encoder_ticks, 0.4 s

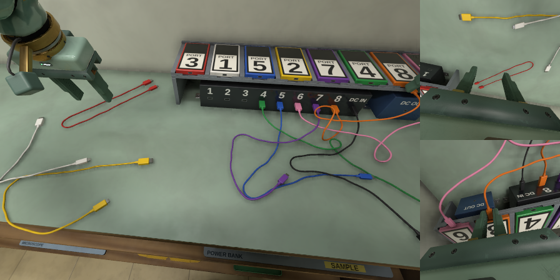R joints 109 59 -84 75 115 -99 46, 639 -446 943, 30 0 -95, 1 100 0, 14. L joints 115 63 -84 120 126 -113 94, 503 282 971, 26 0 -97, 0 100 0, 55. Torso joints 204. Base. Head 6 52. Camera 204 7 1229, 62 6 -78, 10 -100 0
3284,2724,1088,2903,3359,923,2576,14,3356,2764,1090,3409,3482,762,3115,55,204,0,0,2048,2112,2635

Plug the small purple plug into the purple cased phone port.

3289,2726,1086,2909,3366,911,2586,26,3356,2765,1091,3410,3482,762,3115,55,204,0,0,2048,2114,2635
